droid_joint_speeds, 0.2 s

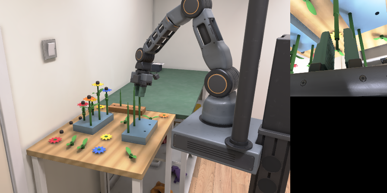R joints 5 19 118 19 44 76, 454 9 176, 2 23 -97, -100 8 0, 18. Torso joints 534. Base. Camera -198 960 544, 52 -80 -31, -84 -55 1

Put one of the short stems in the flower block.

[0.07, -0.06, -0.35, -0.12, 0.41, 0.11, 0.81, -0.001, 0.000, 0.000, 0.00]
